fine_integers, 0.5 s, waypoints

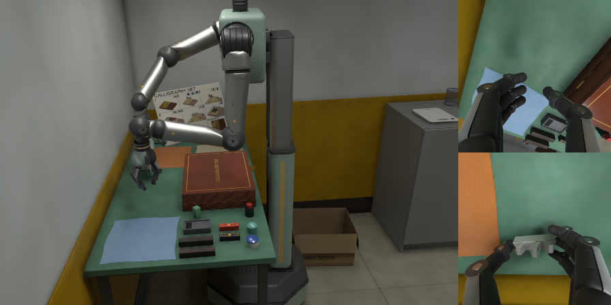R 499 61 52, 0 0 -100, -17 99 0, 67, tips 0 -44 145, 23 30 146, 0 41 147, -23 30 146. L 439 343 124, 0 0 -100, -87 -50 0, 27, tips 0 23 145, 23 -22 147, 0 -21 146, -23 -22 147. Base. Camera 79 1654 858, 2 -91 -42, -100 -1 -4
49941,6087,5172,2625,-31289,18,6738,0,-4370,14501,2303,3044,14603,0,4138,14668,-2303,3045,14603,43869,34258,12426,27142,-15774,-36,2694,0,2321,14454,2303,-2183,14683,0,-2143,14642,-2303,-2193,14663,0,0,0

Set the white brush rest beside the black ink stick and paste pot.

49939,6287,2572,2621,-31325,-25,5217,0,-3732,14459,2303,3066,14603,0,3024,14581,-2303,3067,14603,43896,34185,12488,27156,-15785,-49,2714,0,2332,14447,2303,-2194,14678,0,-2088,14635,-2303,-2139,14656,37,-16,4
